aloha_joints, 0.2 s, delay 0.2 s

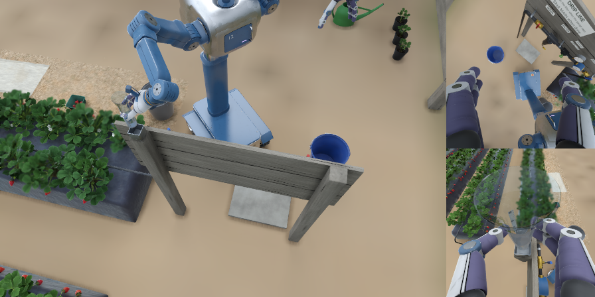R joints 166 40 77 94 111 25, 381 -642 1359, -52 -61 -60, -77 64 0, 35, tips 0 -27 145, 12 25 146, -12 26 146. L joints 172 6 69 2 -90 81, 528 243 1456, 20 -14 -97, -15 -98 11, 126, tips 0 75 145, 12 -74 147, -12 -74 147. Torso joints 818. Camera 1193 -648 2342, -42 21 -88, 52 85 -4
[2.999, 0.108, 1.206, 0.037, -1.571, 1.407, 1.00, 0.000, 0.075, 0.145, 0.012, -0.074, 0.147, -0.012, -0.074, 0.147, 2.890, 0.705, 1.349, 1.645, 1.939, 0.437, 0.28, 0.000, -0.027, 0.145, 0.012, 0.025, 0.146, -0.012, 0.026, 0.146, 0.818]

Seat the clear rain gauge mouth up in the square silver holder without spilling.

[3.000, 0.109, 1.206, 0.037, -1.571, 1.407, 1.00, 0.000, 0.075, 0.145, 0.012, -0.074, 0.147, -0.012, -0.074, 0.147, 2.894, 0.705, 1.355, 1.643, 1.941, 0.440, 0.16, 0.000, -0.016, 0.142, 0.012, 0.018, 0.145, -0.012, 0.018, 0.145, 0.818]
